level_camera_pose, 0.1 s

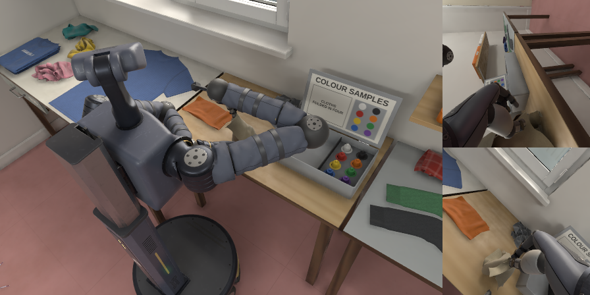R -39 796 874, 1 100 1, 47 -1 88, 0, tips 16 41 126, 17 55 127, 7 45 63, -10 43 56, -22 42 51. L -31 930 798, 47 57 67, -85 10 51, 15, tips 15 -26 125, 15 -68 125, 6 -43 74, -10 -40 66, -21 -39 59. Base. Camera 1006, -8 75 66, 99 11 0
R490699469501600501547499588000t500500500i500500500m500500500r500500500l500500500 L492733449547557567415510551015t500500500i500500500m500500500r500500500l500500500 B500500500

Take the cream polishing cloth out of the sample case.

R490699469501600501548499588000t501527489i504472487l501499501 L494734451547557567415510551015i500500501m500500501
